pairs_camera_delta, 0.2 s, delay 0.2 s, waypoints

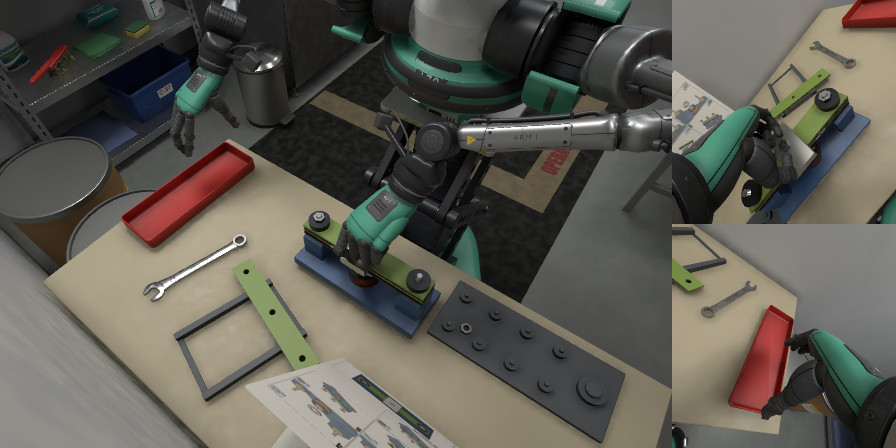R -259 -182 876, 4 60 80, -74 56 -38, 96, tips 15 -12 123, 21 106 124, 4 106 125, -13 107 122, -28 104 102. L 51 42 699, 4 59 80, 84 -45 29, 16, tips 17 -25 107, 17 -69 108, 6 -43 74, -10 -40 64, -22 -40 57. Base. Camera 1542, -3 -60 -80

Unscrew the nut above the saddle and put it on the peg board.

R: position x=+0 y=+0 z=+0 rotation rx=+0.1 ry=-0.4 rz=-0.2 | L: position x=-1 y=+1 z=+0 rotation rx=+1.3 ry=+12.6 rz=+17.4 grip=+1 thumb thumb_x=+0 thumb_y=+0 thumb_z=+0 index index_x=+1 index_y=+0 index_z=+0 middle middle_x=+0 middle_y=+0 middle_z=+0 ring ring_x=+0 ring_y=+0 ring_z=+2 little little_x=+0 little_y=+0 little_z=+2 | base forward=+0 left=+0 turn_left=+0.0
